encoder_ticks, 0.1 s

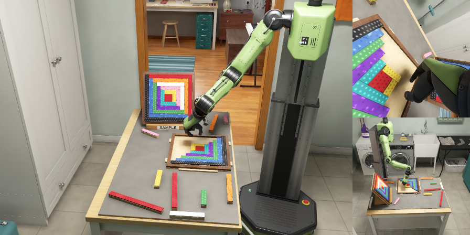R joints 17 29 69 -100 60, 397 -459 80, -44 20 -87, 10 -96 -27, 16, tips 15 25 124, 15 69 125, 6 44 70, -10 41 66. Torso joints 893. Base. Camera 1795 -84 946, -83 -29 -47, -33 95 0
2238,2383,2829,905,2732,16,15,25,124,15,69,125,6,44,70,-10,41,66,893,0,0,2048

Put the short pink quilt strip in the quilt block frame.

2088,2414,3045,826,2861,17,15,25,124,15,68,125,6,44,72,-10,41,66,893,0,0,2048
